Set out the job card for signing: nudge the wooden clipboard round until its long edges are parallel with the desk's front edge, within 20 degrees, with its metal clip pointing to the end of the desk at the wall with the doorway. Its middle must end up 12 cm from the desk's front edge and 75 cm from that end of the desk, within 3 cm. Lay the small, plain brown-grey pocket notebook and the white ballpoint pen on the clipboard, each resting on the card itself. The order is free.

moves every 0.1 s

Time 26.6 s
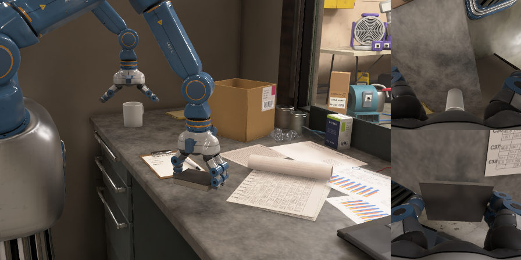C516 R499599496501600500583499445096t500439616i515558618m485558618e456482497 L440580618500600500402500482115t500591600i515409603m485410604e387472601

R484487543500512501500
R483493546500512501500
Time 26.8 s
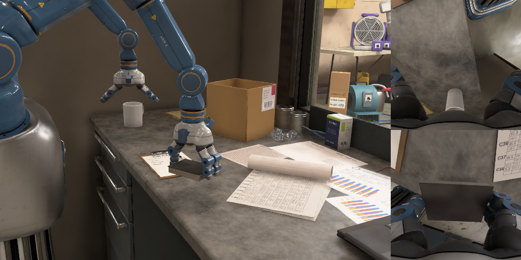C516 R496597506500600500578500437096t500439616i515558618m485558618e451480503 L440580618500600500402500482115t500591600i515409603m485410604e387472601

R483497546500512500500
R483498546500512500500
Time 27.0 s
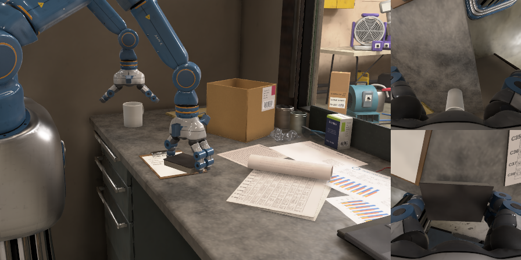C516 R492596516500600500572500430096t500439616i515558618m485558618e445481510 L440580618500600500402500482115t500591600i515409603m485410604e387472601

R482498546500512500500e474508533
R482498546500513500500
